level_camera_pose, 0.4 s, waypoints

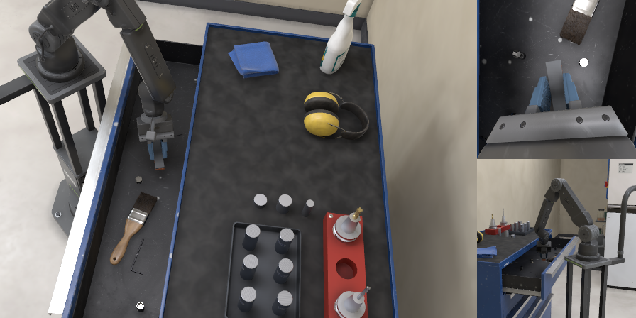R -104 1241 796, 11 85 -52, -98 -1 -21, 24. Camera 2084, 9 84 53, 99 -10 0
R474810449511585448402499479024

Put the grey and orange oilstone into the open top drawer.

R474825449510585448402500481000
